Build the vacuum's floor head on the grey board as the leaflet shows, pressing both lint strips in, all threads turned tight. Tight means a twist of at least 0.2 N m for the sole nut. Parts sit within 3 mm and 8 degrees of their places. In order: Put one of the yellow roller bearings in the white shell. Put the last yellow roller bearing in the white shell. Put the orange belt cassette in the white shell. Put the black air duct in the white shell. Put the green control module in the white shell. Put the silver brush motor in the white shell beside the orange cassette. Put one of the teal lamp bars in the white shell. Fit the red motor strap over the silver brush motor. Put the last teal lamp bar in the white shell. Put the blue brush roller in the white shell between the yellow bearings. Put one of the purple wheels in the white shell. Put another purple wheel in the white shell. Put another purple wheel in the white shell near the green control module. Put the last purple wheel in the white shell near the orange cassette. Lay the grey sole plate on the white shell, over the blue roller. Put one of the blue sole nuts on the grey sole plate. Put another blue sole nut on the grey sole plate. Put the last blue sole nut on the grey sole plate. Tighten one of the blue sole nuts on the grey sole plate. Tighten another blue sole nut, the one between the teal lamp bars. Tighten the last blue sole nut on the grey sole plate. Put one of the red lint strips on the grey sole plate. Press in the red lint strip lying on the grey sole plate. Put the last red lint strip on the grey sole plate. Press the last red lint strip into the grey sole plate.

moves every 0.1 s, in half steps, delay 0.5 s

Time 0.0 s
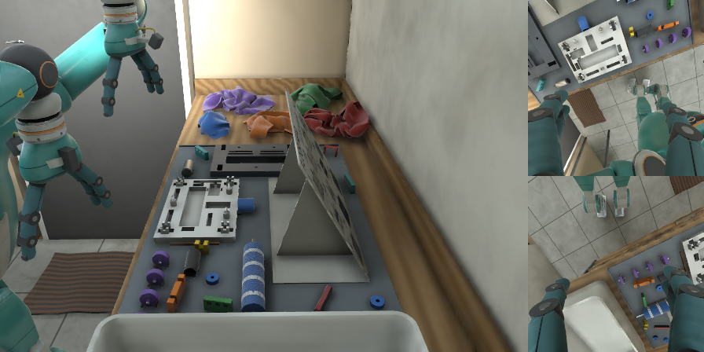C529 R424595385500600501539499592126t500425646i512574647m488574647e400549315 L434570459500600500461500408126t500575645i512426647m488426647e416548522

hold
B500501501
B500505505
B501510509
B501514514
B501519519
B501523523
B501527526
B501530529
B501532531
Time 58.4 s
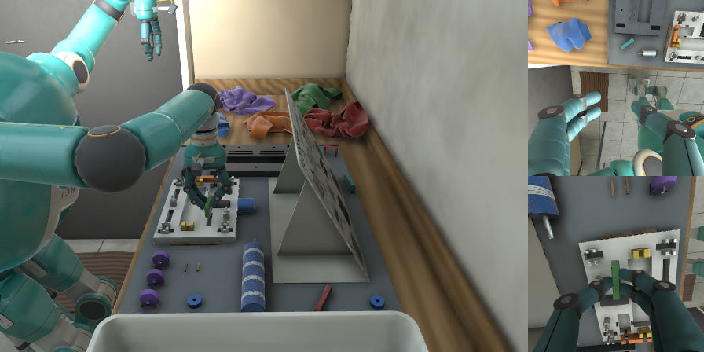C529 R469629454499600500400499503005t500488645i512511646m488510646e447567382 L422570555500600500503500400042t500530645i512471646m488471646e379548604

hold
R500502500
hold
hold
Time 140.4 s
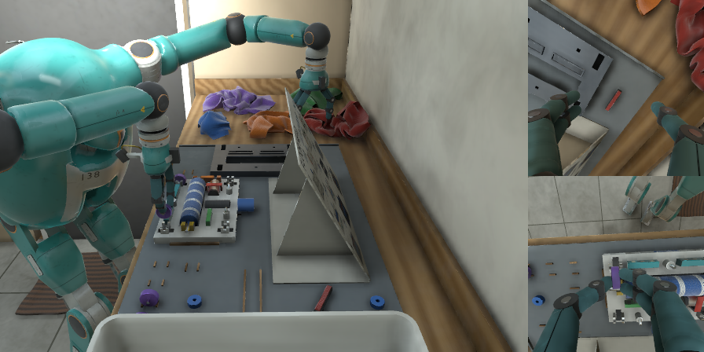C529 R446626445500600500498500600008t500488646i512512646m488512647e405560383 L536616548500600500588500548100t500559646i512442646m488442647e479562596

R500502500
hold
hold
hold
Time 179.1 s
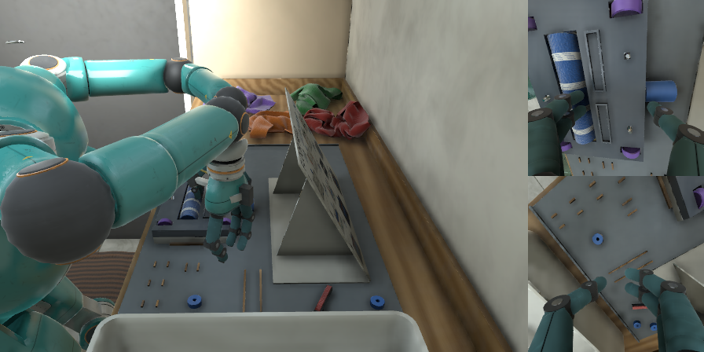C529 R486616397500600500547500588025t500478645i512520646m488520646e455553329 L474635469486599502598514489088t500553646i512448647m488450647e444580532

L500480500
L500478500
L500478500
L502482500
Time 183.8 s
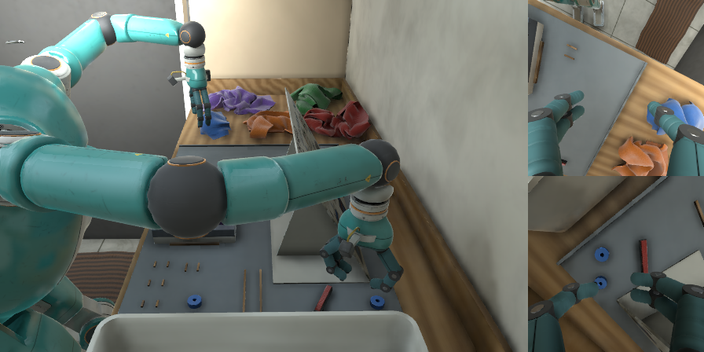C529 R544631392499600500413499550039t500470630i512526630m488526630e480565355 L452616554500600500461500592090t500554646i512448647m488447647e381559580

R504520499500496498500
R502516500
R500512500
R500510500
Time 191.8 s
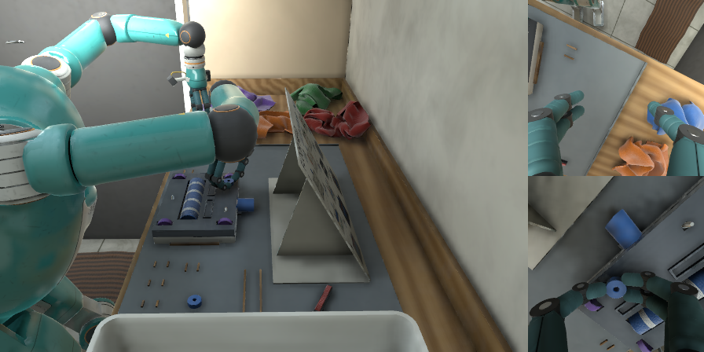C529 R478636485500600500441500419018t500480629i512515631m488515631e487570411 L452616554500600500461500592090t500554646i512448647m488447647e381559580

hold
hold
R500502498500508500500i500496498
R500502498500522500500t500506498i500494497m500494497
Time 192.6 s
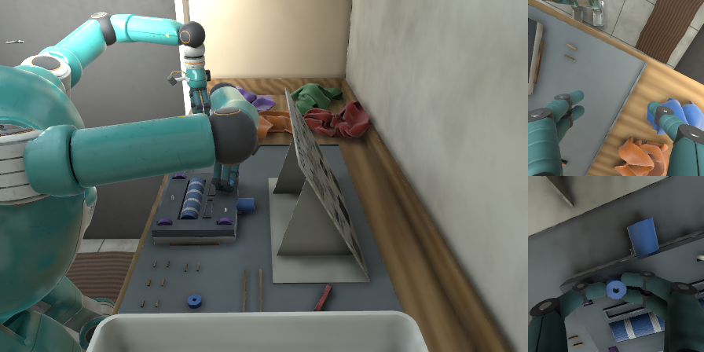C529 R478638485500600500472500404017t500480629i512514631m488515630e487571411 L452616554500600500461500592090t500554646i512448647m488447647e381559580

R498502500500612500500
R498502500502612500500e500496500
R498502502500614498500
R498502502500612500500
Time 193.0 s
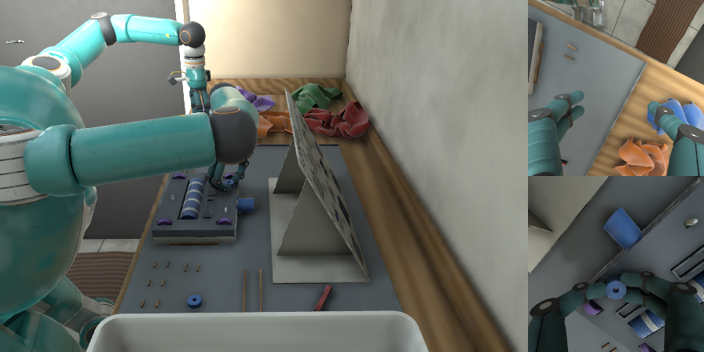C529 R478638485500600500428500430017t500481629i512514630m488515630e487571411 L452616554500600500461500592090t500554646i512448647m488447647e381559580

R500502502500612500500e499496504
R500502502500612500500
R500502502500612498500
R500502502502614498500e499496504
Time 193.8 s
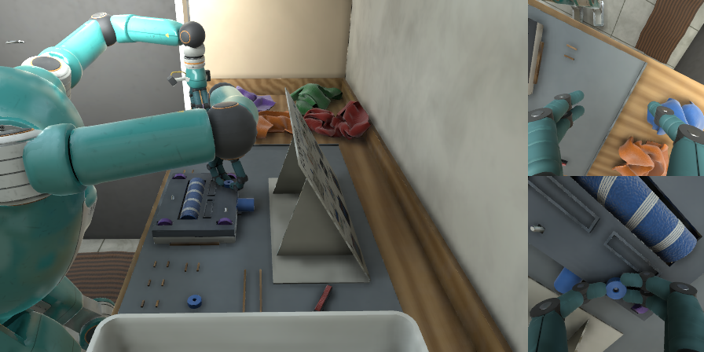C529 R477638485500600500440500580016t500481629i512513630m488515630e486569412 L452616554500600500461500592090t500554646i512448647m488447647e381559580

R502502500500614498500e500494502
R502502500500612498500
R502502500502612500500
R502502500502612500500e500494502
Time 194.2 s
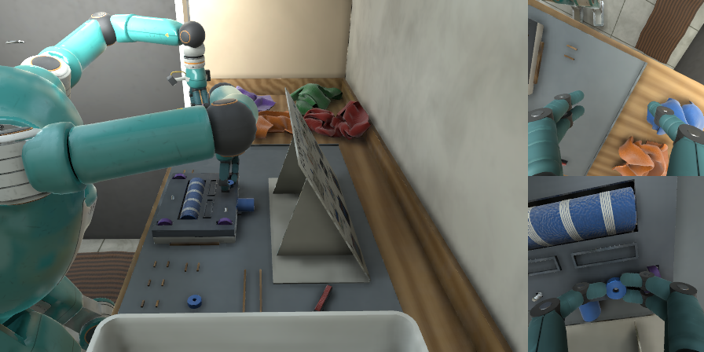C529 R477638485500600500520500598016t500481629i512513630m488515630e486568412 L452616554501600500461500592090t500554646i512448647m488447647e381559580

R502502498500612498500
R502502498500612498500
R502502498500614500500e498488498
R502502498500612500500
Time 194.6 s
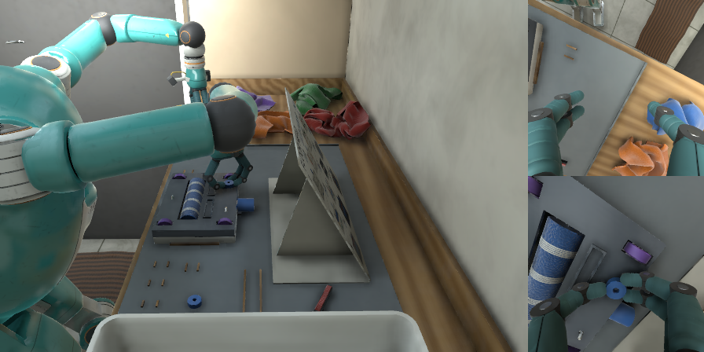C529 R478638486500600500587500550016t500481629i512513630m488515630e486566413 L452616554500600500461500592090t500554646i512448647m488447647e381559580

R502502498500612498500
R500500498500604498500
R500500498500566500500e498488498
R500502498500524500500
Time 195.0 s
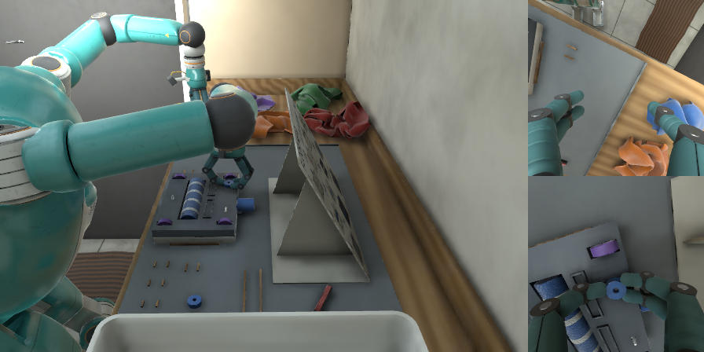C529 R478638486500600500595500468016t500481629i512513630m488515630e486565413 L452616554500600500461500592090t500554646i512448647m488447647e381559580

hold
hold
Rt500505498i500496499m500495498
R500500498t500502499i500499499m500498499
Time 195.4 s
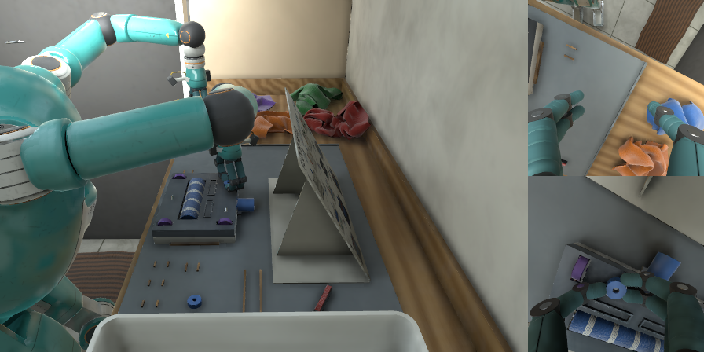C529 R478638485500600500545500411016t500481629i512513630m488515630e485563413 L452616554500600500461500592090t500554646i512448647m488447647e381559580

Rt500499500i500501500m500501500
Rt500498500i500502500m500502500
Rt500497500i500503500m500503500
R500500500t500496500i500504500m500505500
Rt500496500i500507500m500506500
Rt500498500
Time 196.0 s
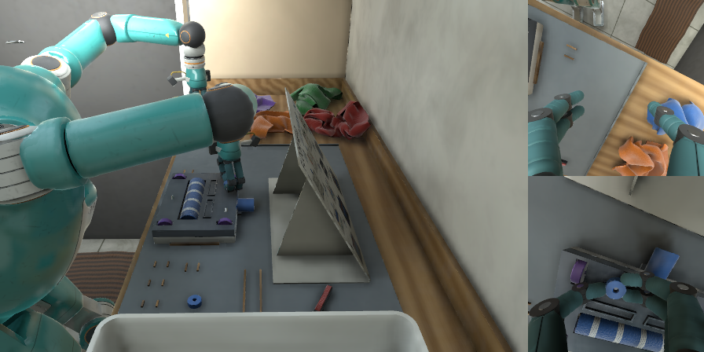C529 R478638485500600500541500409018t500479629i512514630m488515630e485562413 L452616554500600500461500592090t500554646i512448647m488447647e381559580

Rt500501500
hold
hold
hold
R500498500
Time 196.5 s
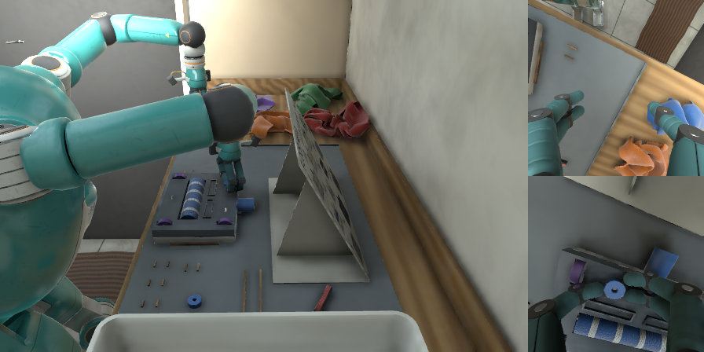C529 R478638485500600500541500409027t500475629i512518630m488520630e485562413 L452616554500600500461500592090t500554646i512448647m488447647e381559580

hold
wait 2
R502484490500496500500t500497500i500503500m500503500
R504468472500492500500
R510472437500484500500i500503500
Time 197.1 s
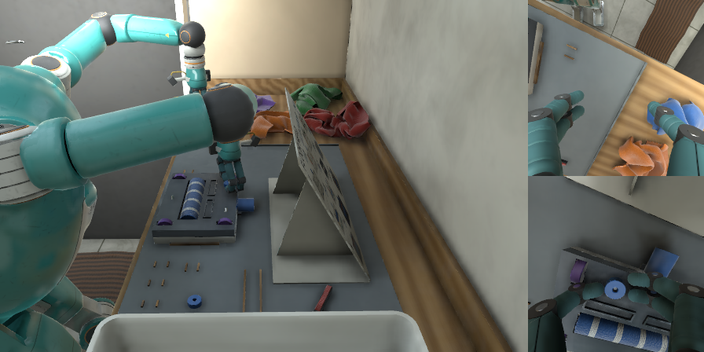C529 R478638485500600500541500409029t500476629i512522630m488523630e485562413 L452616554500600500461500592090t500554646i512448647m488447647e381559580

R515486401500474500500
R515494383500468502500
R516498379500466502500
R516498377500466500500e485492380
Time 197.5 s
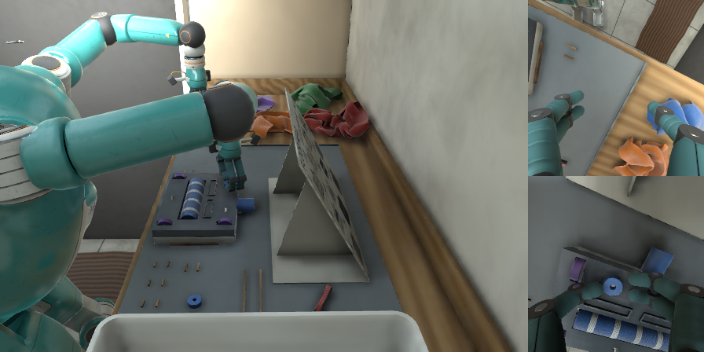C529 R478635484500600500543500410032t500475629i512523630m488524630e485561412 L452616554500600500461500592090t500554646i512448647m488447647e381559580

R517500375498466502500e475488380
R516500377498466502500e465492386
R516500377500466502500e454496384
R516498377500466500500
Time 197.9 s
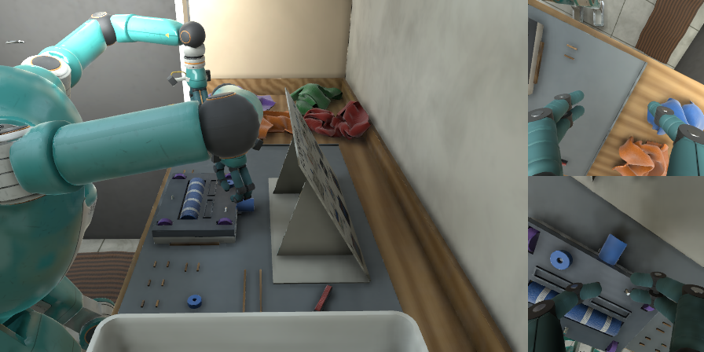C529 R482632462500600500560500420035t500473629i512526630m488525630e488558392 L452616554500600500461500592090t500554646i512448647m488447647e381559580

R517502375498466502500
R518500377498466502500
R518500377500466500500
R524500380500468500500
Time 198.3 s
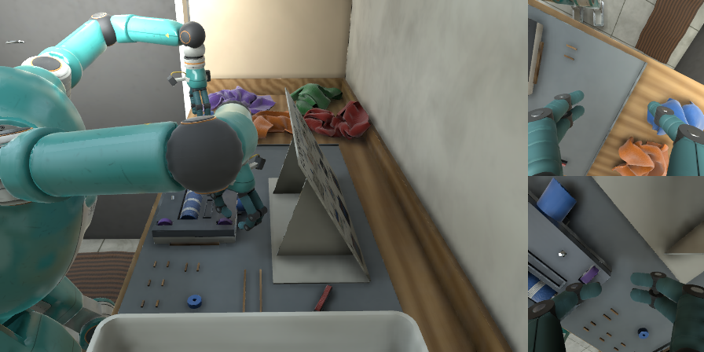C529 R487632435500600501579500438035t500473629i512526630m488525630e483557365 L452616554500600500461500592090t500554646i512448647m488447647e381559580

R534500382498472502500
R557500396498482502500
R582500413
R604502445e525502518
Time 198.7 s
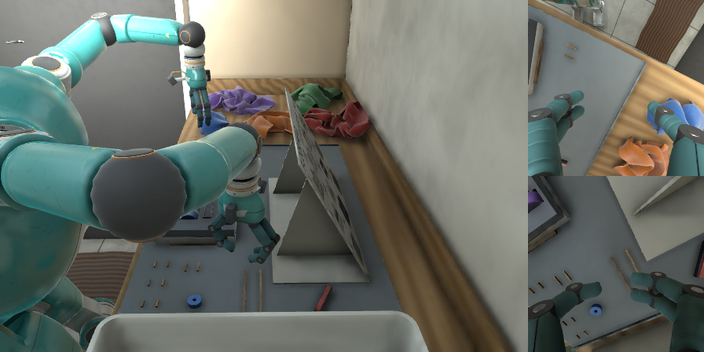C529 R491632407500600500592500460035t500473629i512526630m488525630e469556341 L452616554500600500461500592090t500554646i512448647m488447647e381559580

R617502478
R620500503
R614502514
R599502517
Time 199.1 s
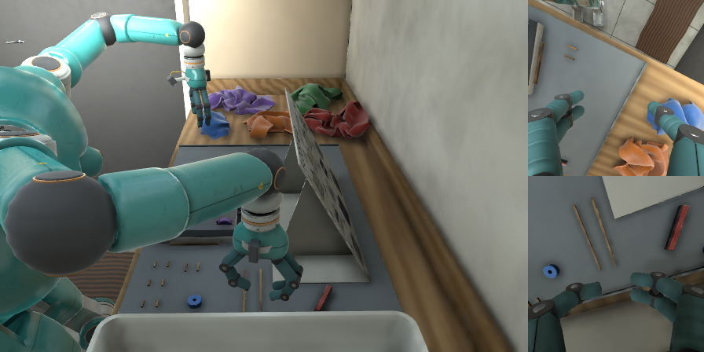C529 R502632384499600501597501476035t500473629i512526630m488525630e456556328 L451616554501600500461500592090t500554646i512448647m488447647e381559580

R581504515
R555510512e533510544
R533516509
R516516503
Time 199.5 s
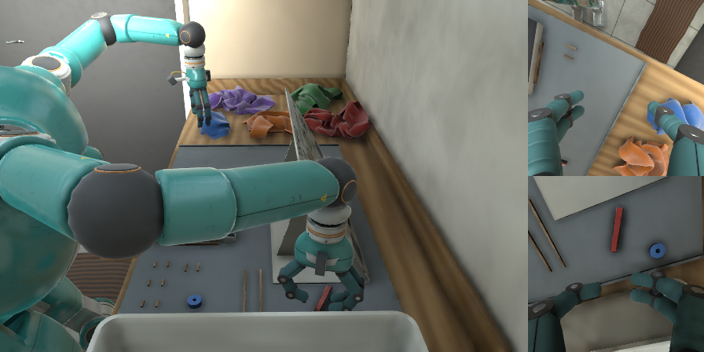C529 R527632380499600501597501476035t500473629i512526630m488525630e465558336 L452616554500600500461500592090t500554646i512448647m488447647e381559580

R504514501498500498500
R500510502
R500506502
hold
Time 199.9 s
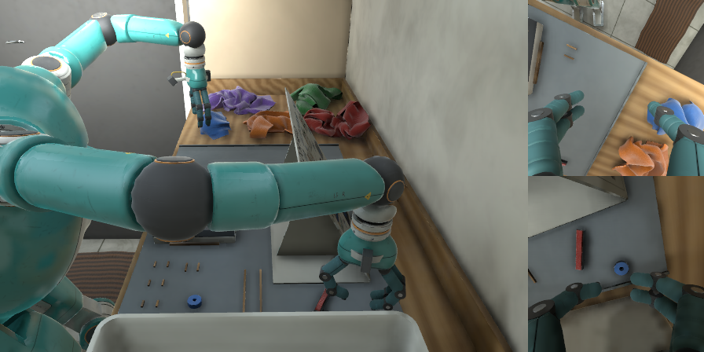C529 R542634383499600501597501476035t500473629i512526630m488525630e476562349 L452616554500600500461500592090t500554646i512448647m488447647e381559580

R500502500
hold
hold
hold
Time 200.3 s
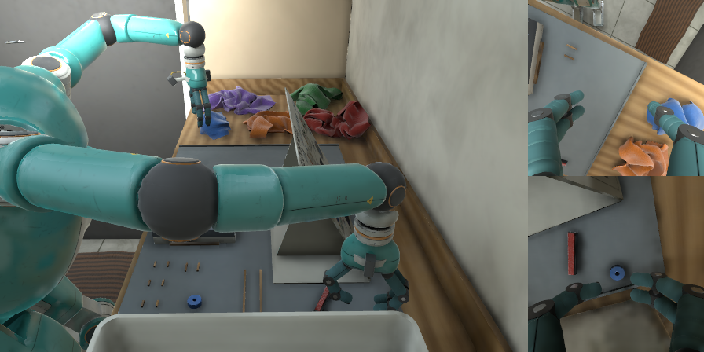C529 R543636383500600500597500476035t500473629i512526630m488525630e477563350 L452616554500600500462500592090t500554646i512448647m488447647e381559580

R500522500
R500546500
R500550500
R500538498
R500526498
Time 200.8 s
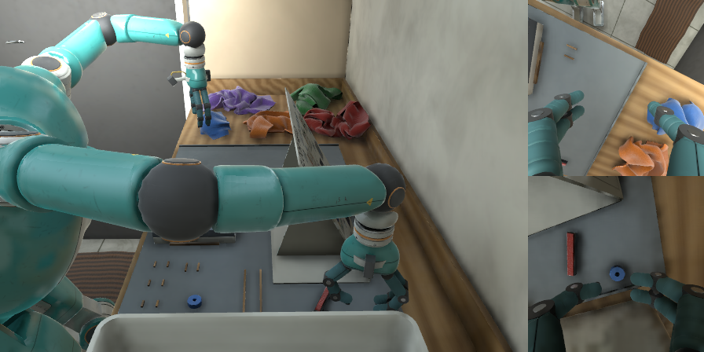C529 R543637383500600500597500476035t500473629i512526630m488525630e477564350 L452616554500600500461500592090t500554646i512448647m488447647e381559580

R498516500
hold
hold
Rt500505501i500496501m500496501
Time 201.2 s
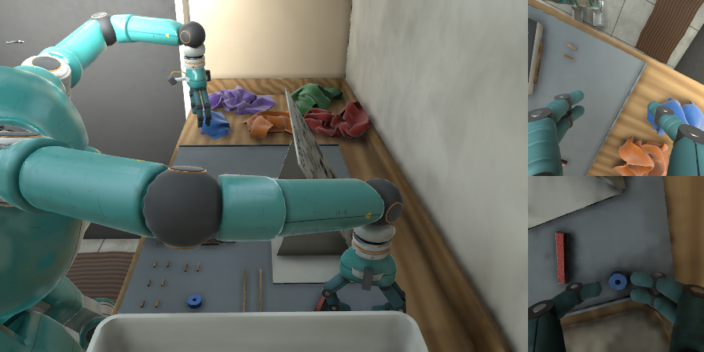C529 R543644383500600500597500476035t500473629i512526630m488525630e478567351 L452616554500600500461500592090t500554646i512448647m488447647e381559580

Rt500513501i500489501m500488501
Rt500513500i500488500m500488500
R500506500i500488500m500488500
Rt500497500i500499500m500499500
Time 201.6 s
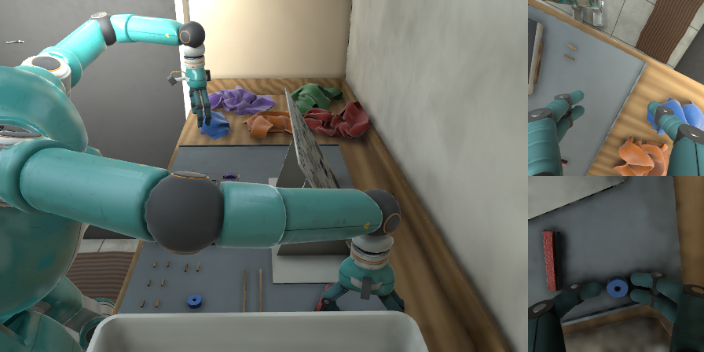C529 R543648383500600500597500476035t500474629i512526630m488526630e479569351 L452616554500600500461500592090t500554646i512448647m488447647e381559580

Rt500496499i500499499m500499499
Rt500499498i500498498m500498498
Rt500502497m500497498
Rt500502498m500498499
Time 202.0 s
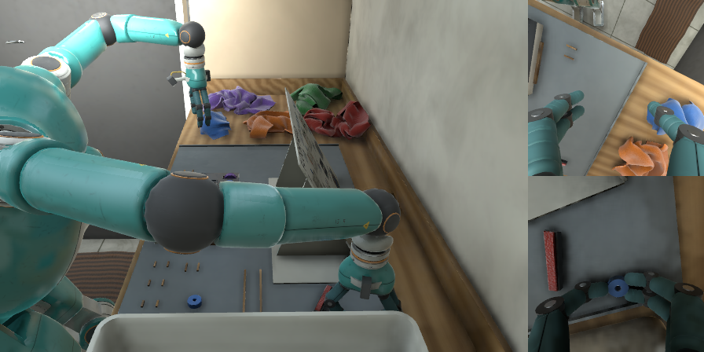C529 R543648383500600500597500476017t500483630i512518631m488517631e479568351 L451616554500600500461500592090t500554646i512448647m488447647e381559580

Rt500504498i500496499m500496499
Rt500504499
Rt500503500
Rt500503500m500496499
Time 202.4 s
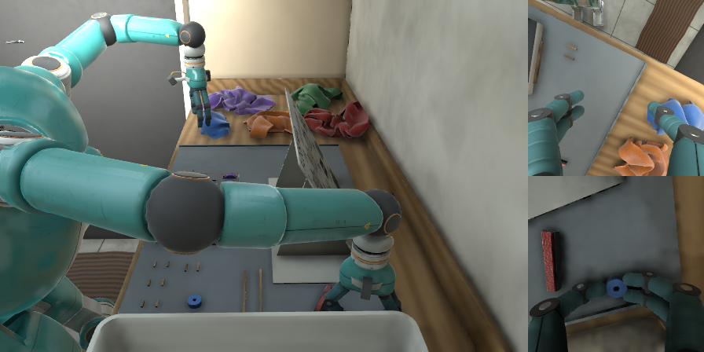C529 R543648383500600500597500476019t500481629i512516630m488516630e479569351 L452616554500600500461500592090t500554646i512448647m488447647e381559580

R498500502m500495499
R498480502500496502500
R496452501500490500500t500504499i500495499
R488418497500470500500
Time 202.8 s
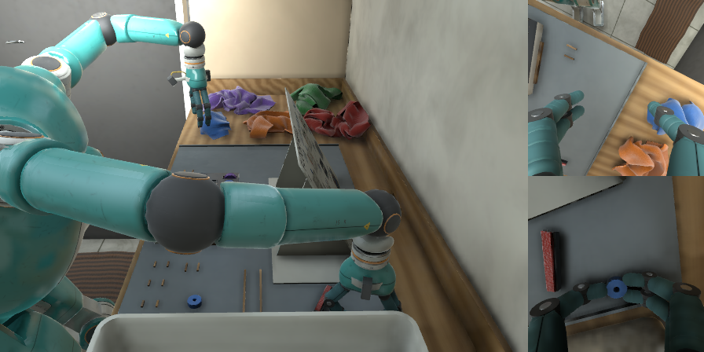C529 R544648383501600500597500476017t500482628i512516630m488515630e479569351 L452616554500600500461500592090t500554646i512448647m488447647e381559580

R475400493500448502500e475454472
R452406486500428502500e460452459
R429428479502416502500e443462441
R415456476502410502500e436478435
